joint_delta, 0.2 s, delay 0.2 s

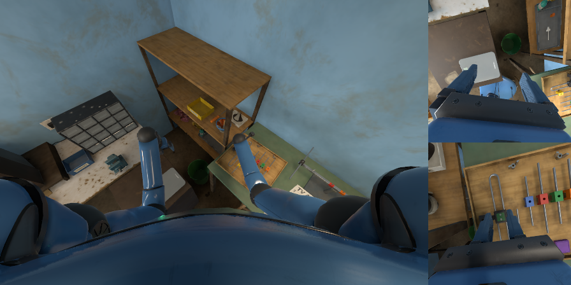R joints -9 13 70 -20 -70 58, 570 -214 107, 28 -28 -92, -70 -71 0, 32. L joints 8 4 113 0 -106 -169, 477 273 258, 17 2 -98, 32 -95 3, 94. Torso joints 845. Base. Camera 98 -2 975, 51 -1 -86, -3 -100 0

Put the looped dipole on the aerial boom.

R430574357482543590500 L500499501500500500500
